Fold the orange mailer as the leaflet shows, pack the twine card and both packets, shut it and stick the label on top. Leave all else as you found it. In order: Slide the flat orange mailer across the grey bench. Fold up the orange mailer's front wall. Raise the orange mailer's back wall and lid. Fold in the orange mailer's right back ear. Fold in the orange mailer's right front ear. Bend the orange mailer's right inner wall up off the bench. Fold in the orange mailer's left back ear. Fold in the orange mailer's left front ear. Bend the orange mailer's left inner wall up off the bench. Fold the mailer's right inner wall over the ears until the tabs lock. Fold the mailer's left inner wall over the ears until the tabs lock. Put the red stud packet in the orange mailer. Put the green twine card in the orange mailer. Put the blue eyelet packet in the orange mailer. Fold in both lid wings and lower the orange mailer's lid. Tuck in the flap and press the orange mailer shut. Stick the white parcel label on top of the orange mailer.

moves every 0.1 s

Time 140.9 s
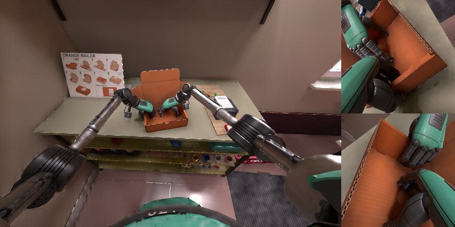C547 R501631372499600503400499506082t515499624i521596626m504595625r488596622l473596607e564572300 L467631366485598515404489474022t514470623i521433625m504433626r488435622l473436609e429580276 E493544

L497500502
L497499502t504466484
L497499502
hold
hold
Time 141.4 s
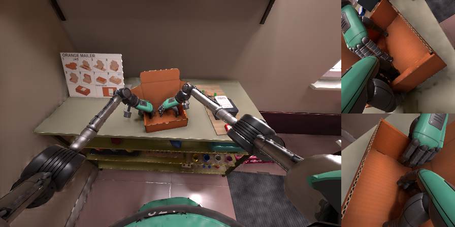C547 R501631372499600503400499506082t515499624i521596626m504595624r488596622l473596607e564572300 L467631366485598514404489475021t514469623i521432625m504432626r487435622l473436609e429580276 E493544

L496498502500499499500
L494498501501499497500
L492498501501499496500
L492497501501500496500
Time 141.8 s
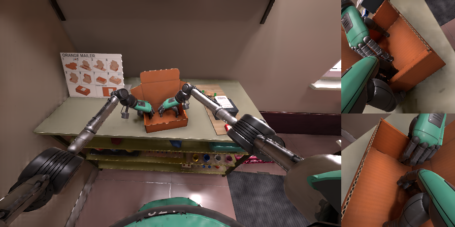C547 R501631372499600503400499506082t515499624i521596626m505595624r488596622l473596607e564572300 L466631365490598515403494475018t514465622i521432625m504432626r487434622l473436609e428581275 E493544

L492497502501500496500t503471486i500521493m501513495r501508497
L492497502501499496500t503471486i500523492m501516494r501509497l500503500
hold
L495496502501499499500
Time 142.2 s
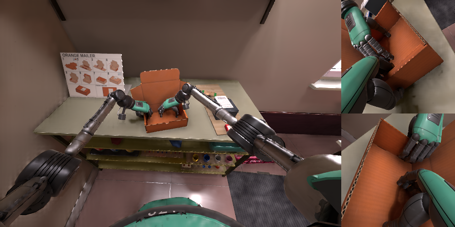C547 R501631372499600503400499505082t515499624i521596626m505595624r488596622l473596607e564572300 L464631365494599516403498475004t514458621i522439624m504438625r488438621l472438610e426581274 E493544

Lt503476488i498518494m500512496r501507498l501504499
Lr501507498l501505499
L498495503501499500500t502479490i498515495m500510497r500506498l501504499
L499495502507500500500t501485493i499512496m501508497
L499495501514501500500t501488496i500509497m501506498
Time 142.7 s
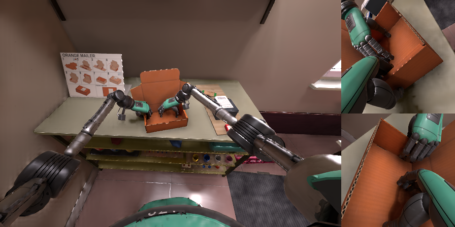C547 R501631372499600503400499505082t515499624i521596626m505595624r488596622l473596607e564572300 L464631365494598519403499475004t514458621i521440625m504439626r487439621l472439609e426582272 E493544

L499495500518501500500t500491497i500508498
L499494500519502499500t500492497i500506498m500505498r501504499
L499494501520502499500t500491497i500508498m500507498l501502499
L500494501520502500500t500492497i500507498m500506498
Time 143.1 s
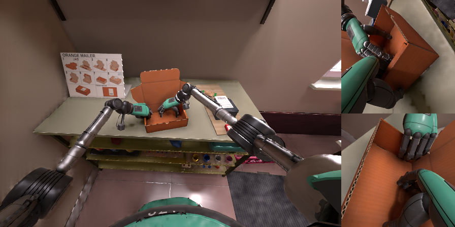C547 R501631372499600503400499505082t515499624i521596626m505595624r488596622l473596607e564572300 L465630364495591542402505479005t514460622i522440625m504440626r488439621l473440609e421588262 E493544

L500494501520501500500i499506498m500505498
L500494501520502499500l500501500
L500494501520502499500t499491497m500504498
L501495501519502500500t498491497i500504499
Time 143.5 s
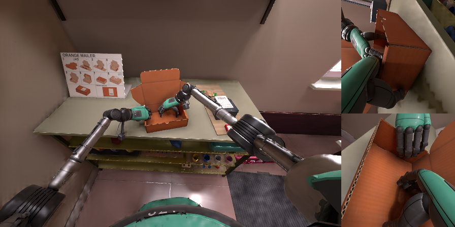C547 R501631372499600503400499506082t515499624i521596626m505595624r488596622l473596607e564572300 L465630364497577563402509484005t515461623i521441625m504440626r488440621l472439609e419593253 E493544

L501495502513501500500
L500495502m500503499
L500496502502500499500
Lt497490496
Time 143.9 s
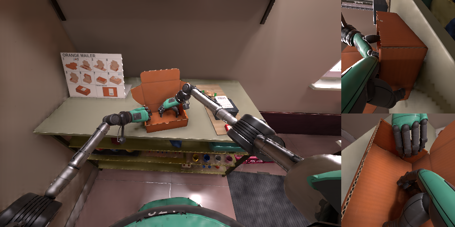C547 R501631372499600503400499506082t515499624i521595626m504595624r488596622l473596607e564572300 L466629364497570571401510486006t515462623i522441625m504441626r488440621l473439609e419594250 E493544

hold
L500498502t496490496
L501501502
L501505502
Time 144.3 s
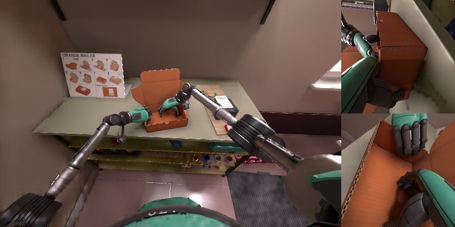C547 R501631372499600503400499506082t515499624i521596626m504595624r488596622l473596607e564572300 L466629365498570572402511486006t515462623i522441625m504441626r488440621l473439609e419594250 E493544

L500510501
L500513501r500502500
L500517501l501502499
L500519502
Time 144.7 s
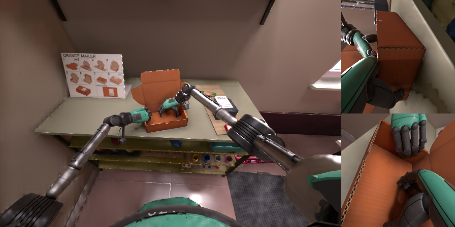C546 R501631372499600503400499506082t514499624i520596626m504595625r488596622l473596607e564572301 L466630366498569572402512486005t513462623i522442625m504441626r488440621l473439609e419594251 E493544

L500519502r500503499
Lt504490497i499505498m500505498r500501500l500500501
Ll500499500
Ll500501500
Lt503491497i500504499
L500520501t503492498l500501500
L500522501i500503499m501504498
L500523502t503493498
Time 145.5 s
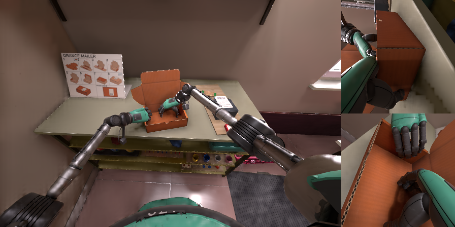C546 R501631373500600503400499506082t514499624i520596626m503596625r488596622l473596607e564573301 L466630366498570572402512485005t513462623i521442625m504442625r488440622l472439609e419594251 E493544

L500524502m501503499
Lm500503499
Lt503493499
Lt503494499
hold
Rt501503501i501496500m501499501r500493500l500495502 L500522501t502495499i500502500m500502499
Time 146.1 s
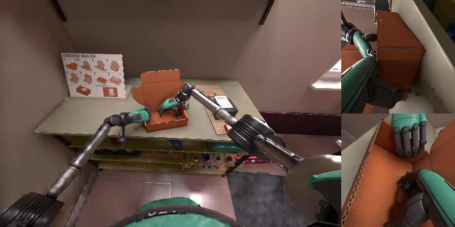C546 R501631373500600504400499506082t514499624i520596625m503596625r488596622l473596607e564573301 L466630366499570571402513485005t513463623i521442624m504442625r488441622l472439609e419594252 E493544

Rt502508501i501494500m501497501 L500516501t501498500i500501500m500501500
Rt502510501i500493501 L500508501t500501500i500499500m500499500r500499500l500499500
L500503502t500501500i500499500m500499500r500498500l500498500
L500498502t500502500i500498500m500498500r500497500l500497500
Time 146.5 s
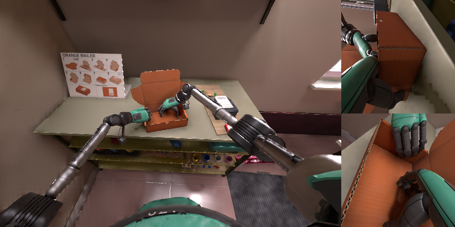C547 R501631372499600503400499506081t515499624i521594626m504596625r488590622l473590609e564572300 L466629365498570571402512486009t513464624i521441625m504441625r488439622l472437609e419594250 E493544

L500495501t500502500i500497500m500497500r500497500l500497500
R505517499 L500491501500500501500t500506500i500494500m500493500r500494500l500493500
R504514499 L499482502496499501500t501512501i500488501m500488500r500490500l500490500
R503510499 L499470503492498500500t502517501i500483501m500486500r500486500l500487500
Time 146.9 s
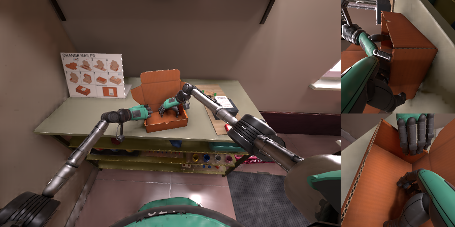C547 R501631372499600503400499506079t515500624i521593626m504596625r488590622l473590609e564572300 L465623365497572570402510485026t513473624i521432625m504431625r488431622l472429609e418593251 E493544

R502506499 L499461503490498500500t502519501i500481501m500482500r500488500l500485500
R502499499 L500459502490498500500t501520500i500481500m500483500r500483500l501483499
R503480501499500499500i500496500 L499462502490498501500t500520500i500481500m500481500r500481500l501483497
R505460502499499499500t500506500i500497500m500497500 L499468500490498500500t500519500i500482500m500482500r500480500l500485495
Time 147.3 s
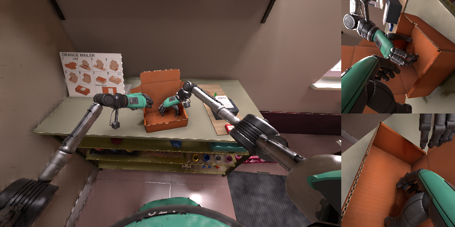C547 R502626371500600501400500506068t516508625i520589626m504593626r488590622l473590609e566572299 L465607364495581559402508481074t515497625i521407626m504409626r488409622l473408608e415588257 E493544

R511447502499501499500t500504500i500497500m500497500 L500481495492496499500t500518498i500484498m500482499r500484500l500486494
R519452499498505498500t500504500i500497500m500496500 L500493490493492497500l499490495
R526467496499510499500t500495499i501500499 L500500488495491496500m501493500r500492500
R518485496499508500500 L500500493497494497500
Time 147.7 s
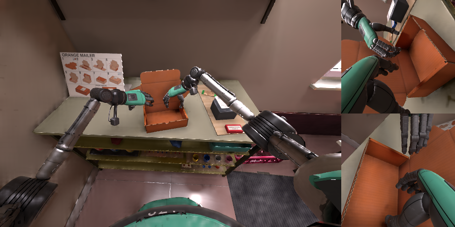C547 R510609371502600500401502514064t515509625i521587626m504589625r488589622l473590609e575568300 L465604361494586551405510471096t515511623i521399626m504394625r488395622l472398603e415587258 E493544

R508498497 Ll500498499
Ri500501500 L500501500
hold
hold
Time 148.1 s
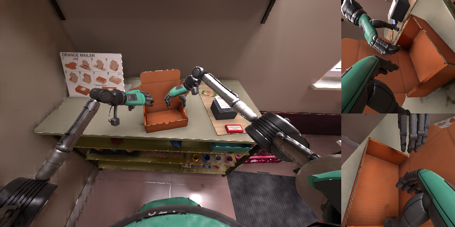C547 R511609370502600499401502515069t515505624i521588625m504589625r488589622l473590609e577569298 L465604360493586550405510470096t515512623i521399626m504393626r488393622l472396602e415587257 E493544

hold
hold
L500500500
R500500500
hold
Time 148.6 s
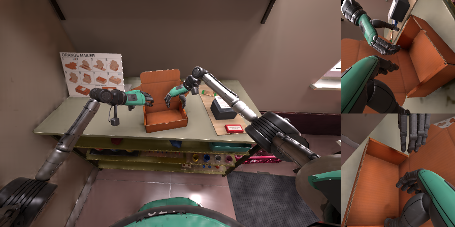C547 R511609370502600499401502515069t515505624i521588625m504589625r488589622l473590609e577569299 L465604361493586550405510470096t515512623i521399626m504393626r488393622l472395602e415587257 E493544

R501499499500501500500 L500500499
R512498496500505500500 L500500496498497499500
R524498493500511500500 L500500492497494498500
R532497491501514500500 L500499490496493497500
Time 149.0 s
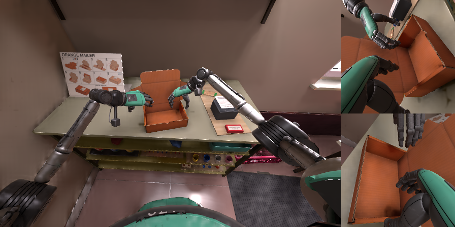C547 R517608368501600499403502525069t515505624i521588625m504589625r488589622l473590609e582570296 L465604358493588548407511465096t515512623i521399626m504393626r488393622l472395602e415588256 E493544

R533497491501515500500 L500500490496493497500
R536498490500516500500 L500500489495492496500
R538499489500518500500 L499501488494490496500
R540499488500519500500 L499500487494490496500
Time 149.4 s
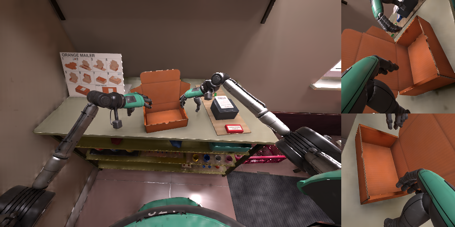C547 R532608364501600500412501547069t515505624i521588625m504589625r488589622l473590609e596572287 L465604354492591540413514453096t515512623i521399626m504393626r488393622l472395602e415590253 E493544

R541500487500519500500 L500500487494490496500
R541500488500519500500 L500499487495490496500
R541500488500519500500 L500500487495490496500
R540500488500519500500 L499500487494490496500
